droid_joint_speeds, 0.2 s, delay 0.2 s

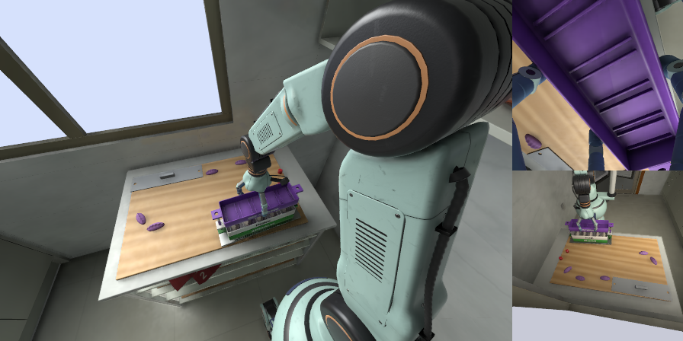R joints -10 14 123 -1 38 -111, 380 68 988, 0 0 -100, -52 85 1, 110, tips 0 -61 147, 62 35 147, -50 26 147. Torso joints 302. Base. Camera 45 185 1551, 62 -21 -76, -32 -95 0

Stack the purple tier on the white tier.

[-0.01, 0.02, 0.00, 0.00, -0.01, 0.01, 0.33, 0.000, 0.000, 0.000, 0.000, 0.000, 0.000, 0.000, 0.000, 0.000, 0.000, 0.000, 0.000, 0.00]
